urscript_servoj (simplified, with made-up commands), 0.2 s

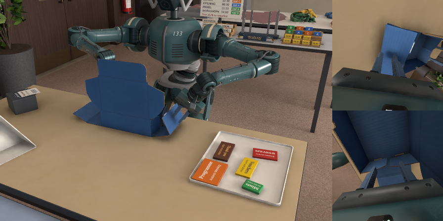R joints 97 35 -99 102 96 -85 -24, 443 -125 87, -3 -1 -100, 100 2 -3, 62. L joints 85 66 -92 108 111 -62 36, 436 208 76, 4 -54 -84, 2 -84 54, 25. Torso joints 301. Base. Camera 1531 696 709, -80 -40 -45, -44 90 -1
right: servoj([1.6948, 0.6051, -1.7340, 1.7862, 1.6725, -1.4826, -0.4251])
right: rq_move(110)
left: servoj([1.4816, 1.1523, -1.6086, 1.8802, 1.9412, -1.0792, 0.6254])
left: rq_move(197)
set_torso([0.301])
set_base([0.000, 0.000, 0.0000])

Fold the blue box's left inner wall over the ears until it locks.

right: servoj([1.6783, 0.6030, -1.7430, 1.7813, 1.6664, -1.4684, -0.4307])
right: rq_move(115)
left: servoj([1.4764, 1.1026, -1.5887, 1.8981, 1.9447, -1.0401, 0.6848])
left: rq_move(139)
set_base([0.000, 0.000, 0.0004])
